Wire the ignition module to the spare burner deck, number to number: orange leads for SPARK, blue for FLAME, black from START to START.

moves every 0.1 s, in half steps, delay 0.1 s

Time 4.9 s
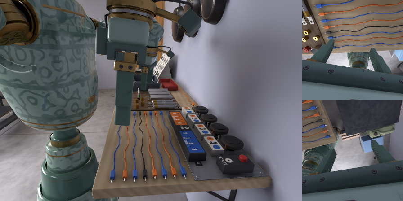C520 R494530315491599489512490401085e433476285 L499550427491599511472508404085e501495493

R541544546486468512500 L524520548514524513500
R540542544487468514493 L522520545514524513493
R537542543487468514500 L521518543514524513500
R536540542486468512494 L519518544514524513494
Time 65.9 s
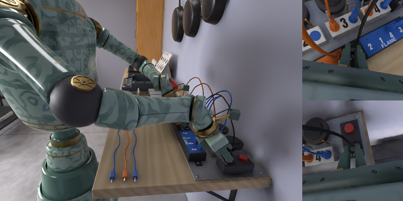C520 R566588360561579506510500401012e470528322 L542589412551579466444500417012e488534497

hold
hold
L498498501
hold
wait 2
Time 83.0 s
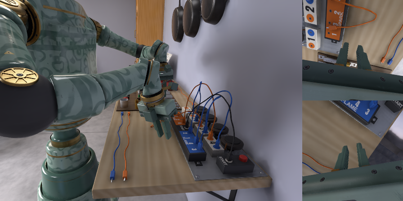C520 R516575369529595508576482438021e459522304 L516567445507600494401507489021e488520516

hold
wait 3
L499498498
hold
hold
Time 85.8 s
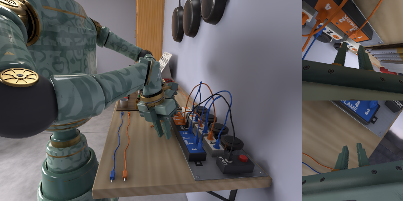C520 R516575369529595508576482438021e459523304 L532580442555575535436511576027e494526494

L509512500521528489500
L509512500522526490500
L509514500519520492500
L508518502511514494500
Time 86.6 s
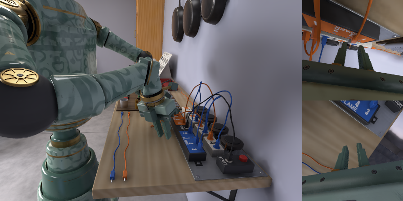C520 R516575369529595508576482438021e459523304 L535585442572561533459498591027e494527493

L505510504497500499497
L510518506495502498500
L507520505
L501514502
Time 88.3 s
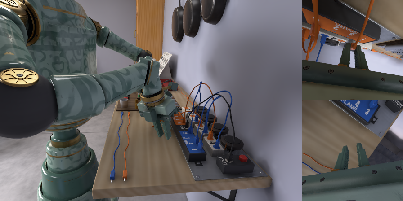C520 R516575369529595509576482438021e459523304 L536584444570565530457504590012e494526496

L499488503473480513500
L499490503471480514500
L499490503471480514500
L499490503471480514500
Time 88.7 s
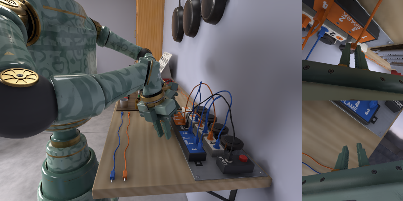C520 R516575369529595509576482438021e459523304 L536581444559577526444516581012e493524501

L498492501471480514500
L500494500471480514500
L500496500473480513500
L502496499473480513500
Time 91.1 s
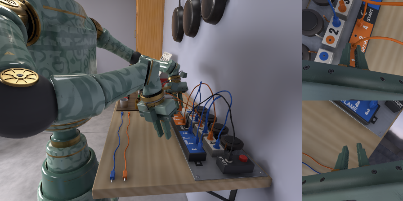C520 R516575369529595508576482438021e459523304 L539583442516581443403502475012e478531523

hold
hold
hold
L499506503
L497514504
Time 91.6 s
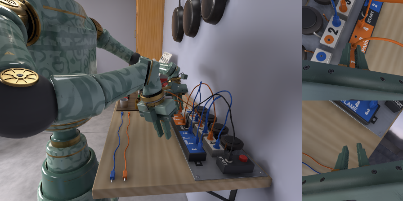C520 R516575369529595508576482438021e459523304 L539584441516579441404499472012e477532522

L497518499
L499518494
L500522496
L498528501
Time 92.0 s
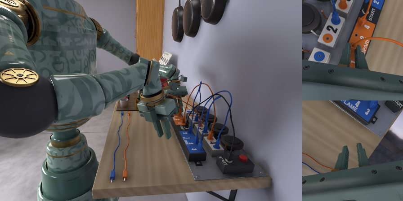C520 R516575369529595508576482438021e459523304 L539587441516579440404499472012e476534521

L498536501
L498542501
L498542501
L498534501
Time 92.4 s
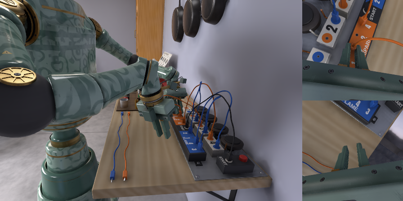C520 R516575369529595508576482438021e459523304 L539589441518577438404500472012e476535521

L498522501
L498508501
L498502501
L498498501
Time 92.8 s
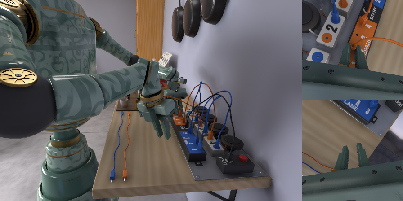C520 R516576369529595508576482438021e459523304 L539589441517578439404499472012e476535521

L498496501
hold
hold
L498496501500500500510
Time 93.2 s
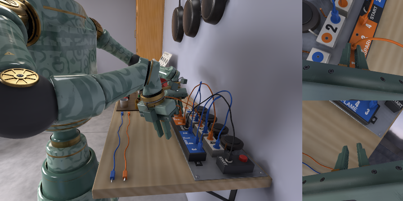C520 R516575369529595508576482438021e459523304 L539589441516579441404499472012e476535521

L498496501500500500509
hold
hold
R488502491498498501500 L498494505
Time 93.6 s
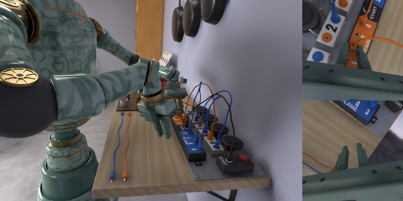C520 R516575369529595508576482438021e459523304 L539589441516579441404499472021e476534521

R465504478496496502500 L494482515
R448508467489494506500 L486468524
R438510461478488510500 L478462535
R439512460471484514500 L469462540504500500500
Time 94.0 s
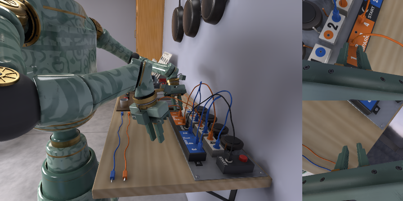C520 R509577364526596504579481442021e455522301 L537584445517579441404499472021e475532524

R447512465467484515500 L460466540510502501500
R455510468467484515500 L454472537518502504500
R462510473471484514500 L447478533529504507500
R468510479473484513500 L443482529536504508500
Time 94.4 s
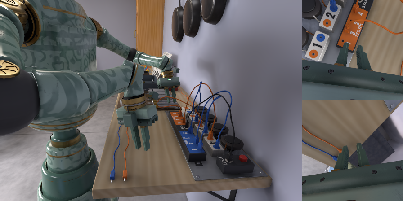C520 R498579356517597485587478457021e455519300 L529578453515584448404501473021e471526533

R473510483474486512500 L439488526539504508500
R476508486474486512500 L438492525540502510500
R479508486474488512500 L435496522540504510500
R482510487474488512500 L433500519541504507500
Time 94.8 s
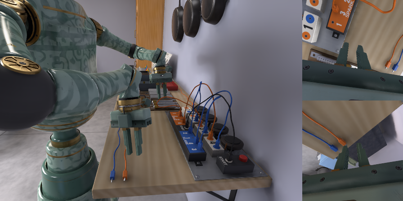C520 R492581353512594468593478471021e459519303 L516575459509596473403502475021e473519535

R485510490476486511500 L430502518541504507500
R485510490476486511500 L429506516542504509500
R486510492474488512500 L430510513540504510500
R487510493475488513500 L432512510539504508500
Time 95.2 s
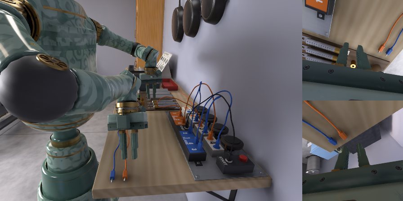C520 R489583351508588453597482483021e465518307 L502576462503600502402503479021e478517532

R491508496476488511500 L435514506541504507500
R491510496476486511500 L437518505541504507500
R494510497476486511500e535488543 L440520503541504507500
R494510497477488512500e535488547 L445522500539502508500
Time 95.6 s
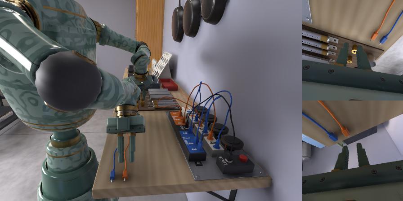C520 R487586349507578438599488496021e471517315 L488579464499596529401504483021e487515521

R495510498476488511500e533490548 L452524499539502508500
R495512498476488511500 L458526498542504509500
R497510499481488511500 L464526497541504507500
R497510499484490509500 L470526496538502507500
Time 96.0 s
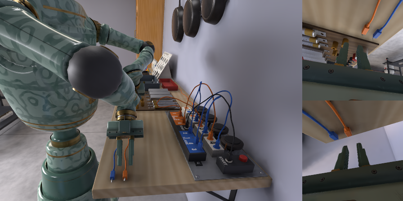C520 R487588349507567426600496506021e478515325 L479584464495582556401503487021e496514503

R497510499489494506500 L475528496537502509500
R498512501495498503500 L482530496533504507500
R497516499 L488534495525502504500
R497512499 L491528496514500504500
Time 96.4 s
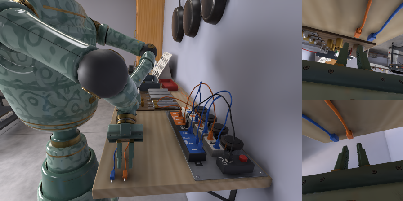C520 R486591349508562422599500510021e480517330 L474590463493565576401501490021e499517482

R498504501 L495514498505500502500
hold
hold
hold
hold
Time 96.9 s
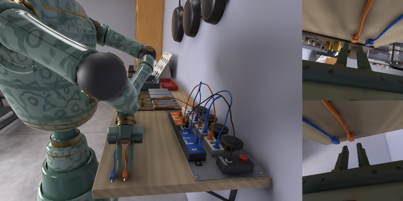C520 R486592349508562422600500510021e480518331 L473593462492561579401501490021e498520477

hold
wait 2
R499512503497498499500 L499510498
R500522504 L501518497
R500522504 L499520498498502501500
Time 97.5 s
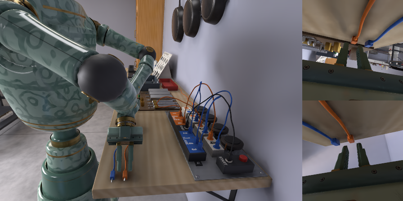C520 R486594349508561421599500511021e480519331 L473595462492561579401500490021e498521477

R501516502 L500516500
R500510500 L500510500500500500500
R500504500 L500504500
hold
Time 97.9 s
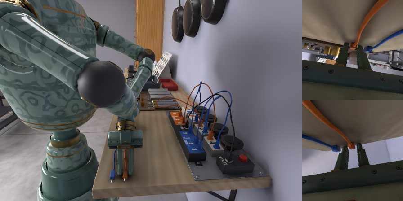C520 R486597350509561421599500511021e479523332 L474598462492562578400500490021e497523477

hold
R498500501500500500479 L500500500500500500479
hold
hold
hold
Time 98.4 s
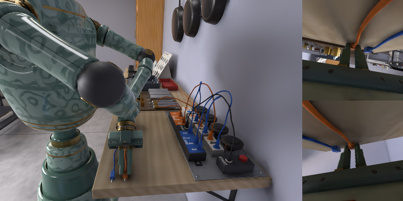C520 R486597350509561421599500511012e479523332 L474598462492562578400500490012e497524477

R500496500 L500496500e498504505
R502478504504502498500e502486492 L503482501
R508458507507504496500e508468486 L505466502497500499500
R516452512513510491500e507464480 L509460500495500498500
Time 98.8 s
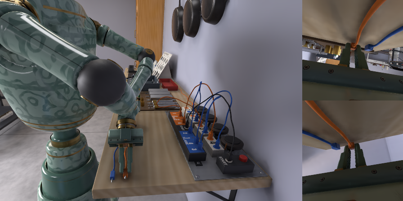C520 R487594350509562422599499510012e479522332 L474595462492562578400500490012e497523478

R522458520521518484500e500468475 L514462501492498498500
R527466524526522481500 L520466503487496498500
R529470528526522481500 L523470504484496495500
R532474530526520481500 L523472505483498493500
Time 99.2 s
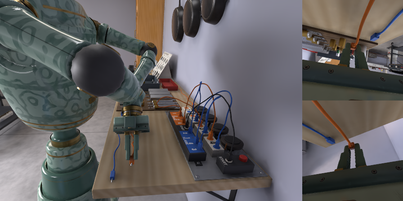C520 R492586354507573432599487496012e479515327 L478588462492568573401501488012e499516483

R536474533528520480500 L526470506481498494500
R538476536529522482500 L529470507479496495500
R540478540527522483500 L532470508478496494500
R542480543526522481500 L535472510480496493500
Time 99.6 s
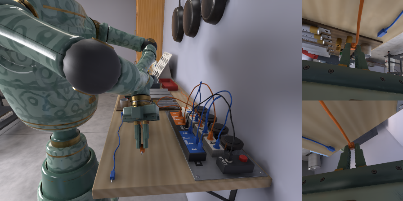C520 R499580362507585447595477477012e478513323 L484582464494578562401503485012e499511494

R542480548528520480500e497510499 L537472509480496493500
R542480548528520480500e496514502 L539472508481496494500
R541484546528520480500 L540472510481496494500
R542486548528522480500 L542474511480496493500e474502557
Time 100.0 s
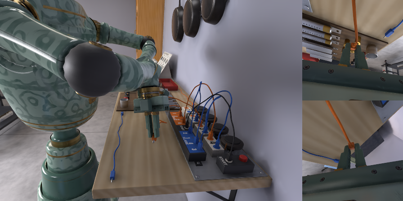C520 R509576372513592464586471457012e478514323 L492576466495587549402505482012e497507507

R540488549528522480500 L542474511478498494500
R538488548528520480500 L543474513478498494500
R536490544526520481500 L544476510480496493500
R533492544528522480500 L546478509480496493500
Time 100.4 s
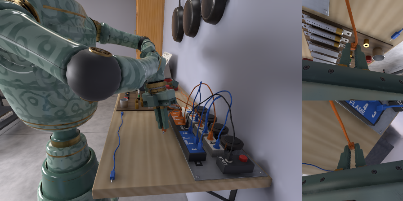C520 R517574382521596480574471439012e478516325 L501570468498594535403506478012e491507519

R528494544528522480500 L546478509478496494500
R526496543528520480500 L546480509478496494500
R522498540528520480500 L544482506480496493500
R520500537528520480500 L543484504480496493500
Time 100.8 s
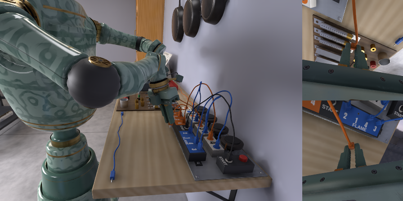C520 R523573391533594495559476423012e477520326 L511566470502598520404507474012e486508526

R517502536528520480500 L545484503480498493500
R515504535528522480500 L543486504478498494500
R512506534526522481500 L542488502478496494500
R510506535528520480500 L545492498478496494500
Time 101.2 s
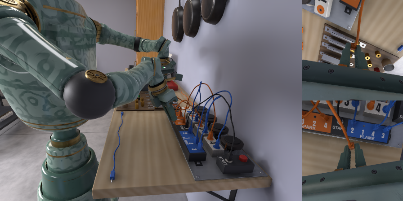C520 R527574399546589508542486411012e474526327 L520564470506600505405507471012e482509530

R509508538527520483500 L546494493476496493500
R510512540522516486500 L553496489469494489500
R510514543517512489500 L558500485464494488500
R511514544510506492500 L556508477462494489500
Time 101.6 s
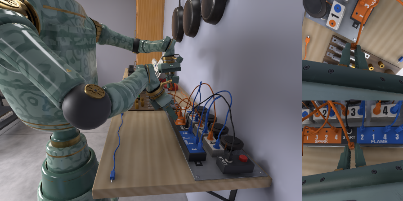C520 R529576407557581516529498404012e471534330 L531563469512598486406506466012e479511533

R511514542 L553514469462492489500
R515512540 L549520460461492487500
R517512539 L544526455461494487500e490550485
R518512545 L543538445464494488500
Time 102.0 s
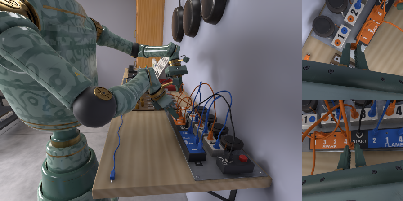C520 R532579416559579517528500404012e472537338 L542567462520589460408503460012e477518532

R521510548 L544550435467494490500
R524508548 L542558431480496493500
R523508547e514492551 L540560435491498496500
R516508537e511492542 L530550451497498499500
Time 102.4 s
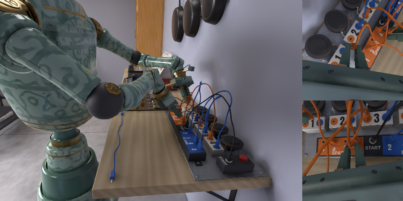C520 R537582426559579517528500404012e475537349 L552578449527579445410500457012e478529524

R510504526 L518536470
R503502514 L508518485
hold
R500500500
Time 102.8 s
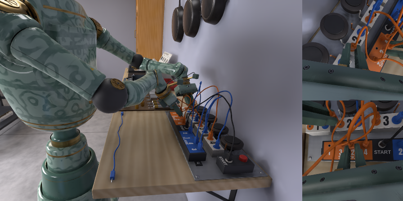C520 R539583431559579517528500404012e476536355 L556584444527579445410500456012e481533515

hold
L498500501
R502506499 L496508502
R504514500 L496514502
R506512503 L496512500
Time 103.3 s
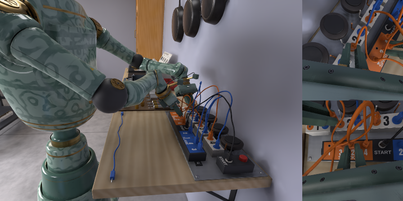C520 R539583431559579517528500404012e476536355 L555585444527579445410500456012e481534515

R507504505 L497504499
hold
R501500502
R503504501 L500506496
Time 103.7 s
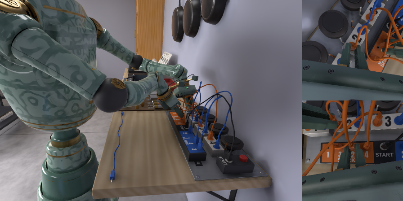C520 R541585431559579517528500404012e476536357 L555586444527579445410500456012e480534515

R504510503 L503514494
R503520501 L503522496
R500528500 L498528501
R500536500 L498536501
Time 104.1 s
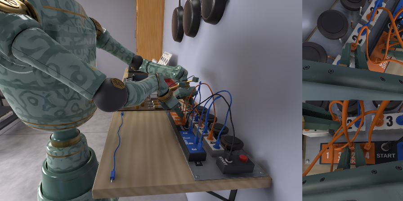C520 R541586432559579517528500404012e476537358 L556588443527578444410500456012e481535513

R500542500 L498544501
R502542499 L498544501
L498536501
R502522499 L498522501
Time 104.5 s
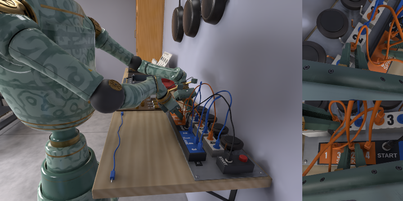C520 R541588432562577517528499404012e475538358 L556590443529577443410501456012e480537512

R502508499 L498508501
R502502499 L498502501
R499498498 L498498501
R499496498 L498496501
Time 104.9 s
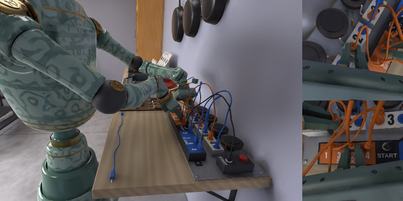C520 R541588432560578517528499404012e475538358 L556590443527578444410500456012e480536513

hold
hold
R499496498500502500510 L498496501500500500510
R499496498500502500509 L498496501500500500509
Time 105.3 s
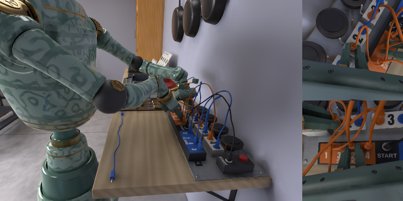C520 R541588432559579517528500404012e475538358 L556590443527579445410500456012e480536513

hold
hold
R491492496e503496489 L495490507
R473476488e503498471 L487468523
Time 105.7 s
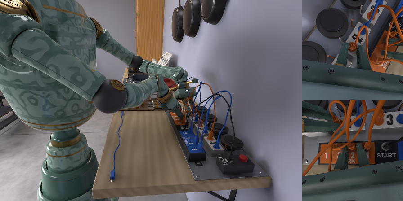C520 R541587432559579516527500404021e475538358 L555589443527579445410500456021e480536513

R451462470e495502448 L469448540
R436456449498498501500 L451438552503502501500
R431460435492494507500 L437444552510502501500
R435470431482486512500 L429458546519504506500
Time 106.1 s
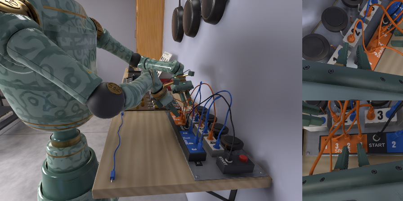C520 R533581425559579517528499404021e474538348 L550580451527579445410500456021e476531524

R443480433475480516500 L431470536525506509500
R453486439472478520500 L437480527529506511500
R457490442470478521500 L437488523531506511500
R457490442470480521500 L435490519533506510500
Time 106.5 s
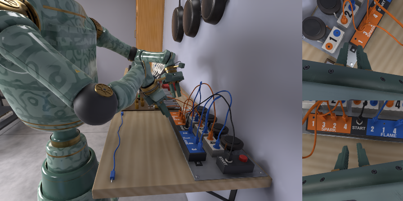C520 R520576412549587511540488409021e473534336 L536573459522588458409503459021e473523533

R453494439470478521500 L432492517533506510500
R454496436470478521500 L429496516531506511500
R454498436470478521500 L427500512531506511500
R454498436472478520500 L426504511533506510500
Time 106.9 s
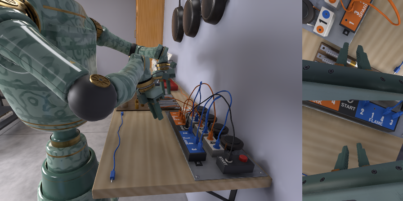C520 R511574399536593498556477420021e474528329 L522571462515597478407506464021e474518535

R453500435472478520500 L425506509533506510500
R455502434470478521500 L422508508531504511500
R454506436470480521500 L423510505531504511500
R455508438470480521500 L424514503531506511500
